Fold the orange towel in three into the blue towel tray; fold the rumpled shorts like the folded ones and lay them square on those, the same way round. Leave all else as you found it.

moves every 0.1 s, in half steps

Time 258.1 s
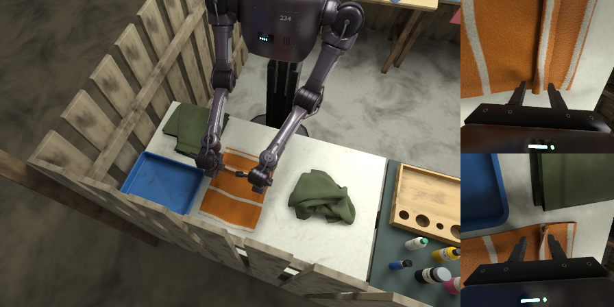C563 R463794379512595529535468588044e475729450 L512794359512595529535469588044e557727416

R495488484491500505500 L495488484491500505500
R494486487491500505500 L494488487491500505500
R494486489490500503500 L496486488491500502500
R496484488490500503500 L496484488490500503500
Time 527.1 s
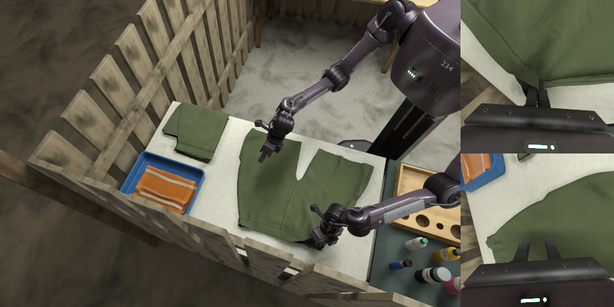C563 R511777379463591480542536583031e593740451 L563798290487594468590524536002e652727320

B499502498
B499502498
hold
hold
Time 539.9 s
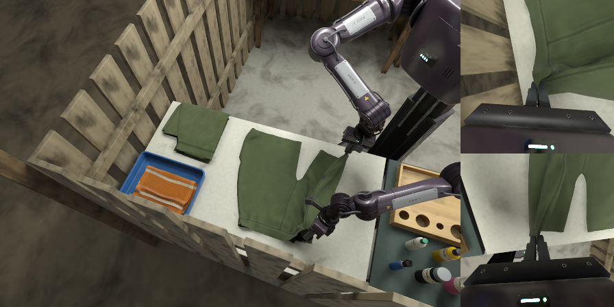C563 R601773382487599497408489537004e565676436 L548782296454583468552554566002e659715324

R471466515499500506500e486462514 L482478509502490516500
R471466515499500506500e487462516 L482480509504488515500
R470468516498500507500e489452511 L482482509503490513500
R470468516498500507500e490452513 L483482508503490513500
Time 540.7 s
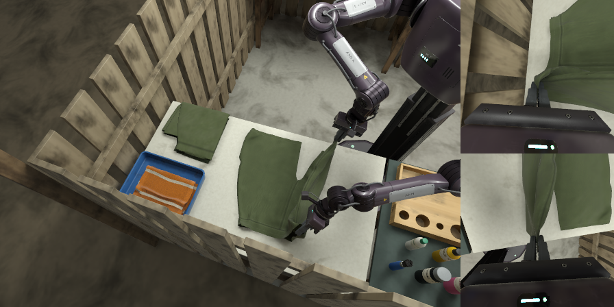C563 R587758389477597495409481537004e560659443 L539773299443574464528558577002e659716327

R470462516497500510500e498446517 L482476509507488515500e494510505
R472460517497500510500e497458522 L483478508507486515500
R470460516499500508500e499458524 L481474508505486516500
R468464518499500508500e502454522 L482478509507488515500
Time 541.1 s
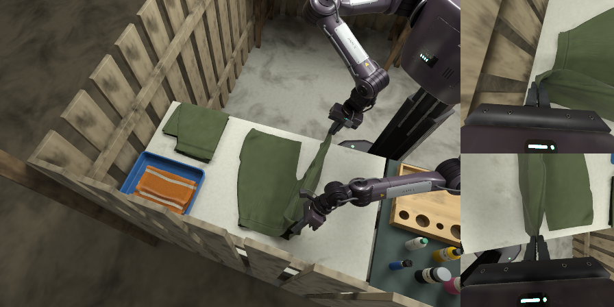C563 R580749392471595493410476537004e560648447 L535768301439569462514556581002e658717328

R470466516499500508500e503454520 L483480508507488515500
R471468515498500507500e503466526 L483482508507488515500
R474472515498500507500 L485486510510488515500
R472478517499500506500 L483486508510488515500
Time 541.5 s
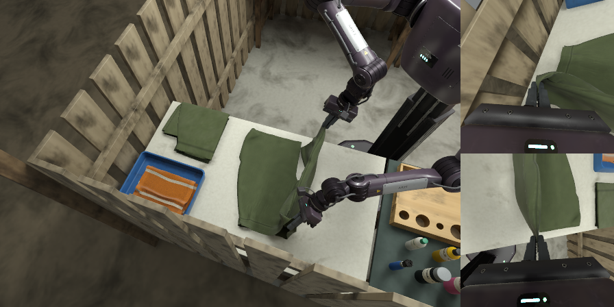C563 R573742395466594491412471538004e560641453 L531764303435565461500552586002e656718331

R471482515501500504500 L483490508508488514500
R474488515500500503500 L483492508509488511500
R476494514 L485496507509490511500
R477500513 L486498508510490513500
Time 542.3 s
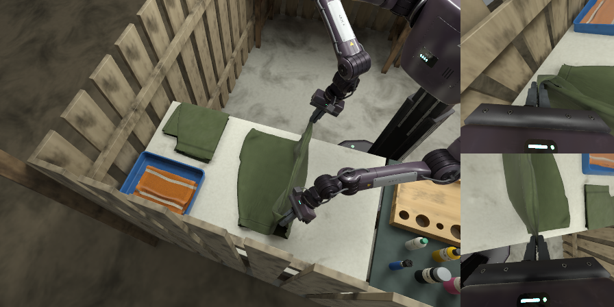C563 R561741401464593491412470537004e560640465 L523764306430559459479537590002e651718337

R480514510502502496500 L488508504510490510500
R480518510 L487510506510492510500
R485516510500500497500 L491510505509494508500
R494508505
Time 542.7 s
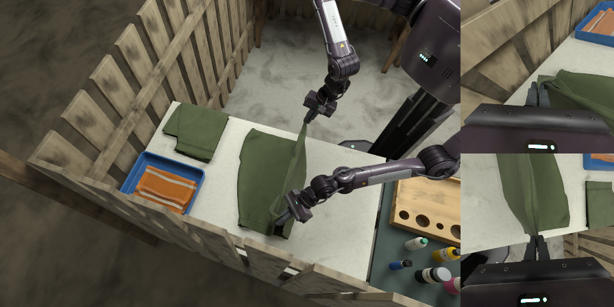C563 R556744403466594492412472538004e560643469 L520766307429557459471529591002e648718341

L503500500501498502500
hold
hold
hold
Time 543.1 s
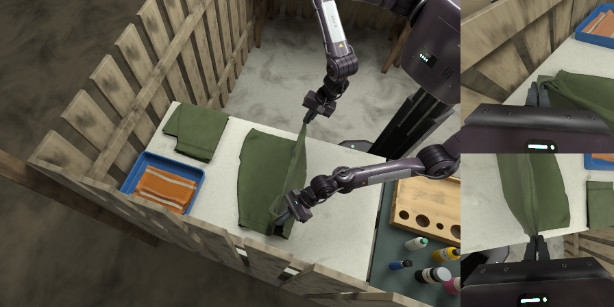C563 R556744403467594492412472538004e560643469 L520766307429557459470528591002e648718341

hold
hold
hold
hold
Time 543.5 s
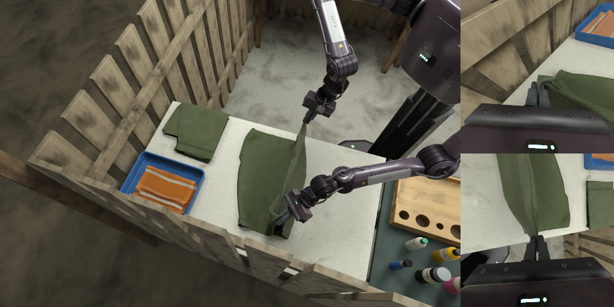C563 R556744403467594492412472538004e560643469 L520766307429557459470528591002e648718341

hold
hold
hold
hold
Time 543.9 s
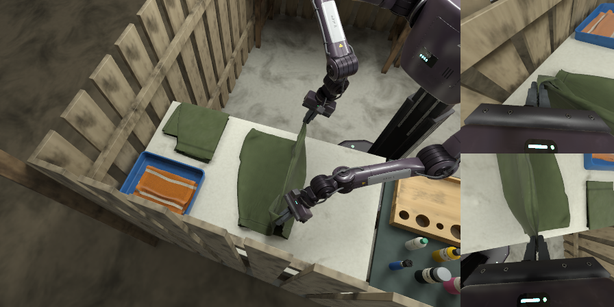C563 R556744403467594492412472538004e560643469 L520766307429557459470528591002e648718341

hold
hold
hold
hold
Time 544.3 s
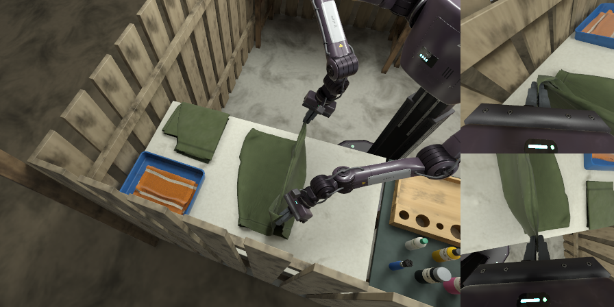C563 R556744403467594492412472538004e560643469 L520766307429557459470528591002e648718341

R497506505502500499500 L498504501502498503500
R489514509500500497500 L495508504505496506500
R485518510501500494500 L491510505506494508500
R481520512501500494500 L489510506505494509500
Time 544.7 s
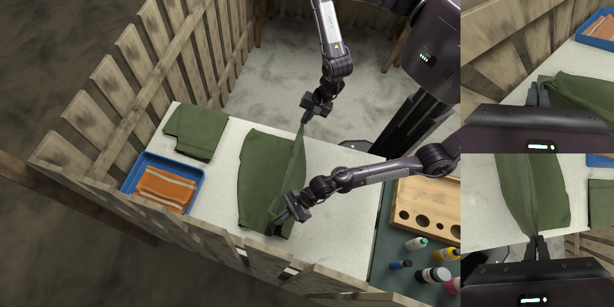C563 R554747404469595492411474537004e560644471 L519768307428556459467524591002e646717342

R479524512502500496500 L488512507506494511500
R479526512503500495500 L488516507509494511500
R477524513502500493500 L489514506509494511500
R477524513501500494500 L489514506509494511500
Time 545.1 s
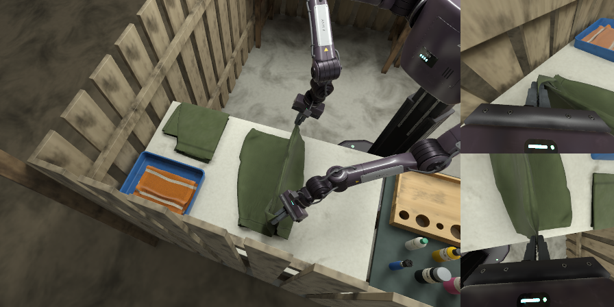C563 R548752406473596494410477537004e560647473 L516771309425552459462516591002e642715346

R480524513501500494500 L489514506509494511500
R481522512501500494500 L491512507509494511500
R483518508502500496500 L492508503507496509500
R488514507502500496500 L495508504505496506500
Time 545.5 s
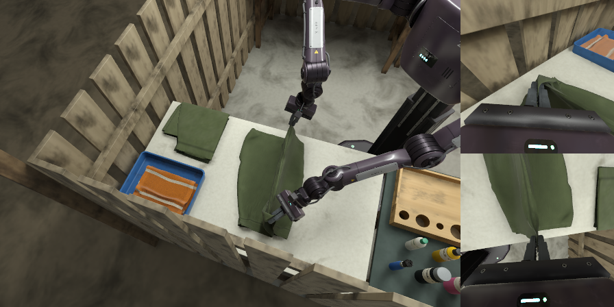C563 R544758409477597494409481537004e560650475 L513774310423549459458508590002e638712348

hold
R500502503
L503498500
hold
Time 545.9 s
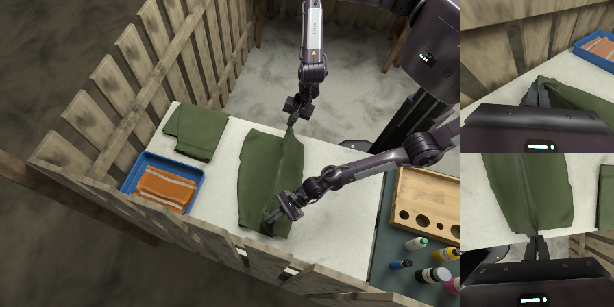C563 R543759409478597495409482537004e559650475 L513774310423549459456507590002e636711349

L503498500501500502500
hold
hold
hold
hold
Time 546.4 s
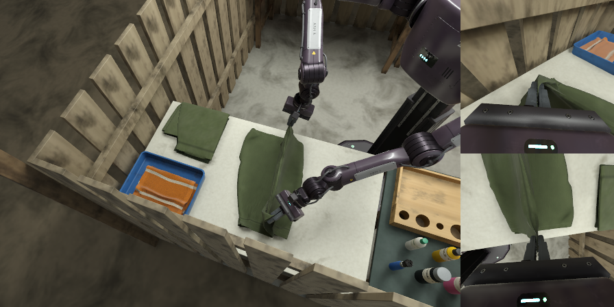C563 R542759409478597495409482537004e559650475 L513774311423548459457506590002e636711349

R504498499 L504500499
R507498499 L506500498 B501499499
R509500498 L510498497 B502499499
R509500498 L513498497 B504498499
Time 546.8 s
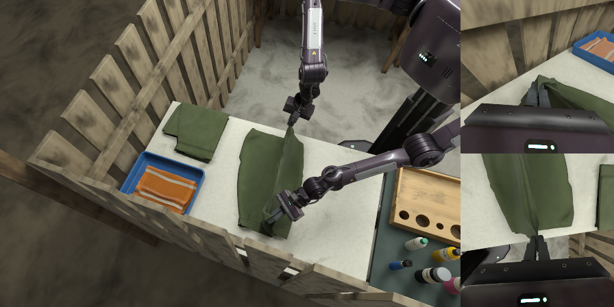C563 R543759409478597495409482537004e559650475 L513774311422548460457506590002e637713349

R513500497 L515500496500498500500 B505498499
R515500496 L516500495 B505497498
R516500498500498500500 L519500495 B506497497
R520498497 L523498494 B507496497
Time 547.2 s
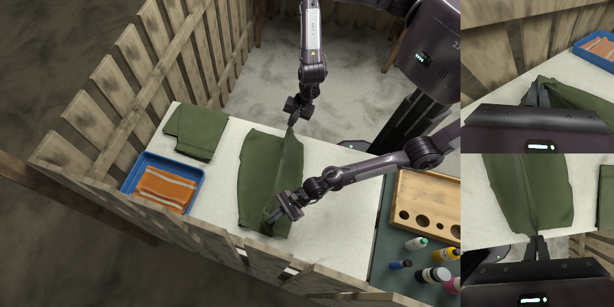C563 R543758409478597495409482537004e557651475 L513774311423549460457506590002e639716348

R520500497 L525498493498498501500 B508496497
R522500495 L527500492 B508495497
R523500494500498500500 L528500491500498500500 B509495497
R526500495 L530498489 B510495497
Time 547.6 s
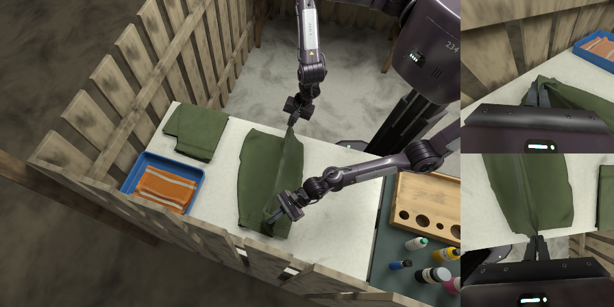C563 R543758409478597494409482537004e553651475 L513774310423548459457507590002e640720347

R528500493 L533500490501498502500 B511494496
R529500492501498502500 L535500490501496502500 B511494495
R531500494 L535500490 B512493495
R531500494500498500500 L537498489 B512493496
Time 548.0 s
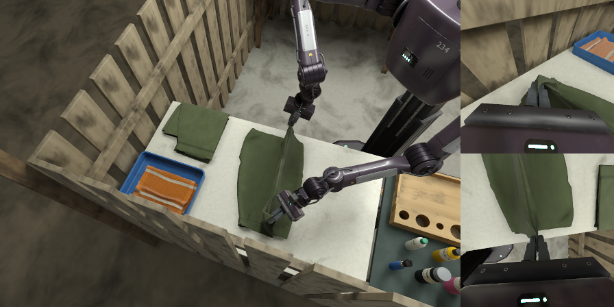C563 R543758409477597495409481537004e547651474 L513774311422548459457506590002e642724346

R532500492e498496481 L539500487500498500500 B513493496
R534500491502498499500 L540500489 B513493495
R534498491 L541500488500496500500 B514492494
R537500492500498500500 L541500488 B514492495
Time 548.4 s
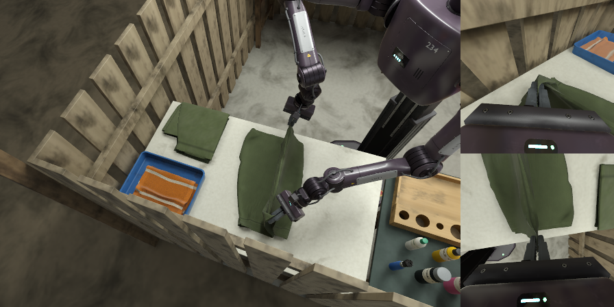C563 R543758409478597495409481537004e541651473 L513774310423549459457506590002e643727346

R537500492 L543500489 B514492495
R535500490500498500500 L544500488500498500500 B514492495
R538500490 L544500485498496501500 B515492494
R537500492500498500500 L543500487 B515492494
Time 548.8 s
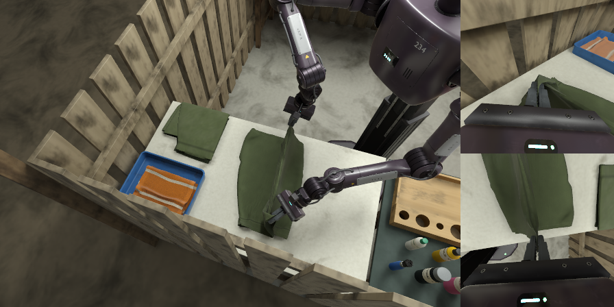C563 R543758409478597495409481537004e534652471 L514774310423548459457507590002e643729345

R537500492500496500500 L543500487501498502500 B515492494
R537500492 L544500488501496502500 B515492495
R537500492500498500500 L544500488 B515492495
R537500492 L543500487500498500500 B515492495
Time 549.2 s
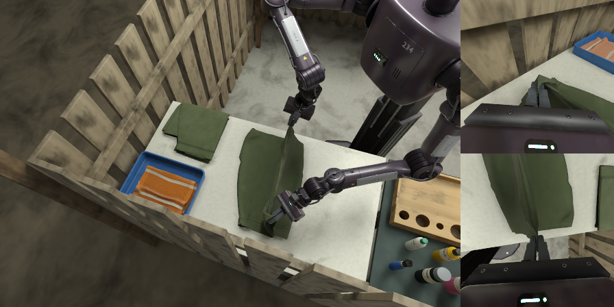C563 R543758409478597494409481537004e527653468 L514774310422548459457506590002e644730344

R537500492500498500500e499500470 L541498488500498500500e536496487 B514492494
R535500493e501498469 L540500489 B514492494
R535500493502498499500 L543500489500496500500 B514492495
R534502491502498499500 L540500489 B513493495
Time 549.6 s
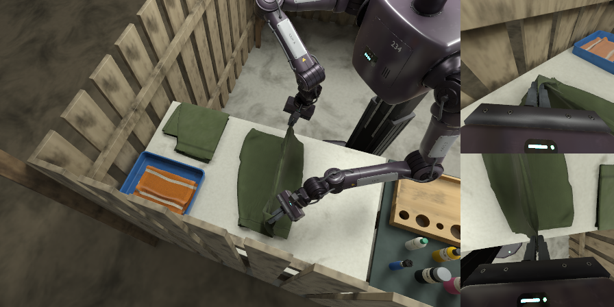C563 R543758409478597495409482537004e521654464 L514774310423548459456506590002e644729343

R532500492500498500500 L537500489 B513493495
R532500492 L537500489500498500500 B513493495
R531500494500498500500 L535500490 B512493496
R528500493 L534500491500498500500 B511494496
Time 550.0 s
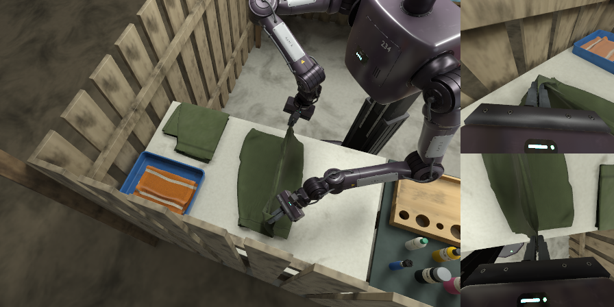C563 R543758409478597495409482537004e515655460 L513774310423549460457506590002e643728342

R528500493500498500500 L534498491 B511494496
R526500495 L531500491500496503500 B510494496
R523500497500498500500 L528502493 B509495496
R522500498 L525498496 B509495497
